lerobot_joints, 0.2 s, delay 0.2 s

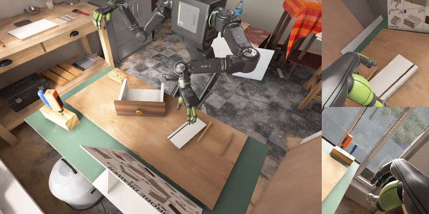R joints 29 24 28 119 48 -94 -16, 498 -357 1100, 48 12 -87, 84 22 50, 22, tips 15 28 124, 21 65 125, 4 66 125, -13 65 122, -28 68 110. L joints 76 57 -88 101 40 -100 121, 515 400 935, 14 9 -99, -25 -96 -12, 95, tips 15 9 124, 23 -98 127, 6 -103 125, -10 -40 66, -21 -39 60. Torso joints 444. Base. Camera 970 724 1594, -45 -49 -74, -75 66 1
{"right_j1.pos": 29.1, "right_j2.pos": 23.8, "right_j3.pos": 28.1, "right_j4.pos": 119.3, "right_j5.pos": 47.9, "right_j6.pos": -93.8, "right_j7.pos": -15.6, "right_grip.pos": 23, "right_thumb_x.pos": 15.3, "right_thumb_y.pos": 28.0, "right_thumb_z.pos": 124.2, "right_index_x.pos": 21.2, "right_index_y.pos": 65.1, "right_index_z.pos": 125.3, "right_middle_x.pos": 4.1, "right_middle_y.pos": 65.8, "right_middle_z.pos": 125.2, "right_ring_x.pos": -12.7, "right_ring_y.pos": 65.4, "right_ring_z.pos": 121.6, "right_little_x.pos": -27.6, "right_little_y.pos": 68.1, "right_little_z.pos": 109.6, "left_j1.pos": 76.2, "left_j2.pos": 56.9, "left_j3.pos": -87.6, "left_j4.pos": 100.6, "left_j5.pos": 40.0, "left_j6.pos": -99.6, "left_j7.pos": 121.0, "left_grip.pos": 99, "left_thumb_x.pos": 14.8, "left_thumb_y.pos": 9.4, "left_thumb_z.pos": 123.9, "left_index_x.pos": 23.1, "left_index_y.pos": -98.2, "left_index_z.pos": 126.6, "left_middle_x.pos": 6.0, "left_middle_y.pos": -102.8, "left_middle_z.pos": 125.2, "left_ring_x.pos": -9.8, "left_ring_y.pos": -40.1, "left_ring_z.pos": 65.8, "left_little_x.pos": -21.5, "left_little_y.pos": -38.6, "left_little_z.pos": 59.7, "t1.pos": 443.6, "forward.pos": 0.0, "left.pos": 0.0, "turn_left.pos": 0.0}

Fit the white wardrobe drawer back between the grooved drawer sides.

{"right_j1.pos": 29.1, "right_j2.pos": 23.8, "right_j3.pos": 28.1, "right_j4.pos": 119.2, "right_j5.pos": 47.9, "right_j6.pos": -93.8, "right_j7.pos": -15.6, "right_grip.pos": 23, "right_thumb_x.pos": 15.3, "right_thumb_y.pos": 28.1, "right_thumb_z.pos": 124.2, "right_index_x.pos": 21.3, "right_index_y.pos": 65.5, "right_index_z.pos": 125.3, "right_middle_x.pos": 4.2, "right_middle_y.pos": 66.3, "right_middle_z.pos": 125.3, "right_ring_x.pos": -12.7, "right_ring_y.pos": 65.3, "right_ring_z.pos": 121.4, "right_little_x.pos": -27.6, "right_little_y.pos": 68.2, "right_little_z.pos": 109.6, "left_j1.pos": 73.0, "left_j2.pos": 58.8, "left_j3.pos": -83.9, "left_j4.pos": 93.6, "left_j5.pos": 44.4, "left_j6.pos": -96.7, "left_j7.pos": 127.3, "left_grip.pos": 99, "left_thumb_x.pos": 14.7, "left_thumb_y.pos": 9.4, "left_thumb_z.pos": 123.9, "left_index_x.pos": 23.5, "left_index_y.pos": -103.1, "left_index_z.pos": 124.9, "left_middle_x.pos": 6.0, "left_middle_y.pos": -103.1, "left_middle_z.pos": 124.6, "left_ring_x.pos": -9.9, "left_ring_y.pos": -40.0, "left_ring_z.pos": 65.8, "left_little_x.pos": -21.0, "left_little_y.pos": -39.1, "left_little_z.pos": 59.3, "t1.pos": 443.7, "forward.pos": 0.0, "left.pos": 0.1, "turn_left.pos": 0.0}
